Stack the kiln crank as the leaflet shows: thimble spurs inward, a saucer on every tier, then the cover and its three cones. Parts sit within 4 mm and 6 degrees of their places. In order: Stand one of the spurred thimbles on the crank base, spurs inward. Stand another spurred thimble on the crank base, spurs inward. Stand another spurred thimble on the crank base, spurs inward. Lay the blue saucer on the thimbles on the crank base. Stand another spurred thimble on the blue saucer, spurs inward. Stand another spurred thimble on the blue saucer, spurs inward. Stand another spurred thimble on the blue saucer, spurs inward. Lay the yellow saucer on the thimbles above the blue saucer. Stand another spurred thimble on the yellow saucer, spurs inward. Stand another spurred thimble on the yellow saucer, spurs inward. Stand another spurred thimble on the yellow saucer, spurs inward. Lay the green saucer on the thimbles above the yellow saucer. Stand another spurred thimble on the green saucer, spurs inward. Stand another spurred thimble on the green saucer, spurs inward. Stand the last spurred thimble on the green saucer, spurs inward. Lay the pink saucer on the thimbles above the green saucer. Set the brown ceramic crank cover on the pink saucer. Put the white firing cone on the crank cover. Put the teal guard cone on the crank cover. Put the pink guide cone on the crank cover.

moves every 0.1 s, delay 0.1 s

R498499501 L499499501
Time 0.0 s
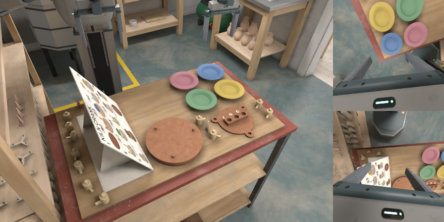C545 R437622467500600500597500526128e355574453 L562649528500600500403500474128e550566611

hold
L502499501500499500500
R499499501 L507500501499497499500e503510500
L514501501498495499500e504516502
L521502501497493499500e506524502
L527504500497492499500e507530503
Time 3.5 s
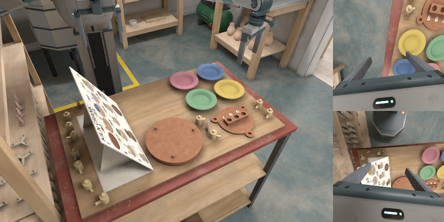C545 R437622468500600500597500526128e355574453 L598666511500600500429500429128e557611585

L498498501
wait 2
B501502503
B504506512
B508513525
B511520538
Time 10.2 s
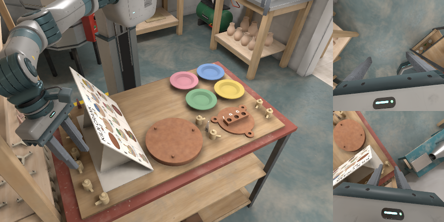C545 R442640341525597494473501404044e401588426 L656666651500600500485500401128e580611686

R498562499
R499563500
R500563501
R500563501
R502561503
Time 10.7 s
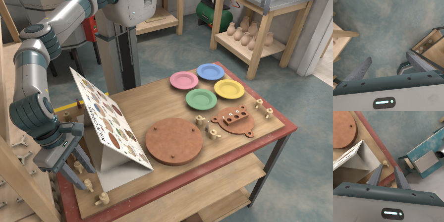C545 R442666340525597493472500404044e398600426 L656666651500600500485500401128e580611686

R505558505
R508546506
R509531507
R509516506
R507508505
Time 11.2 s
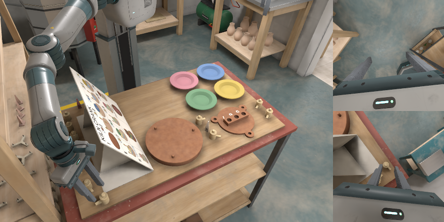C545 R445683342525597493472500404044e399607427 L656666651500600500485500401128e580611686

R504504504
hold
hold
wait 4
R499498502
hold
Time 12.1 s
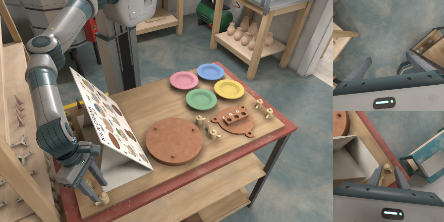C545 R446684343525597493472500404044e398608427 L656666651500600500485500401128e580611686

hold
hold
R500508503
R501517504
R501525504500501500500
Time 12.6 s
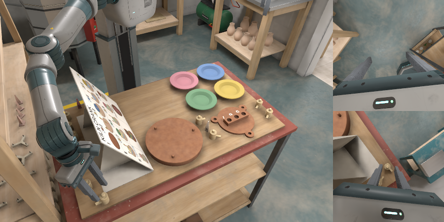C545 R446685343525597493472500404044e398609427 L656666651500600500485500401128e580611686

R500527503
R500523502
R499517502
R499510501
R499505501
